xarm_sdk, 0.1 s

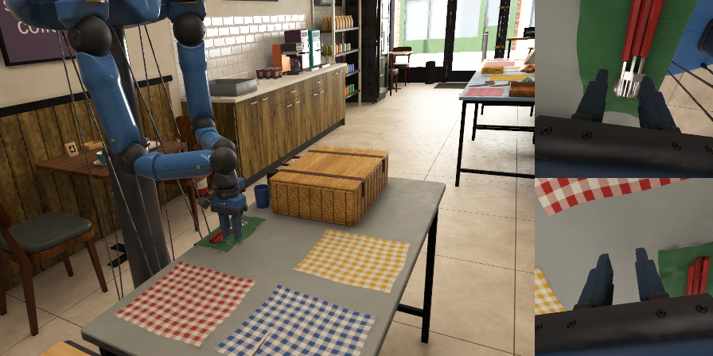R 464 -175 897, 0 0 -100, -100 1 0, 30. L 345 2 870, 1 5 -100, -100 0 0, 39. Base. Camera 1115 -1030 1451, -49 80 -34, 87 49 -7
right.set_servo_cartesian([463.9, -175.3, 896.8, 179.8, -0.1, -90.4])
right.set_gripper_position(271)
left.set_servo_cartesian([345.4, 1.9, 869.8, -179.7, 2.6, -90.2])
left.set_gripper_position(348)
base.move(0.0, 0.0, 0.0)

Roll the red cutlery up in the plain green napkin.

right.set_servo_cartesian([464.0, -175.3, 896.9, 179.8, -0.1, -90.5])
left.set_servo_cartesian([353.6, 24.3, 886.5, -179.6, 4.8, -90.2])
left.set_gripper_position(350)
base.move(0.0, -0.2, 0.0)
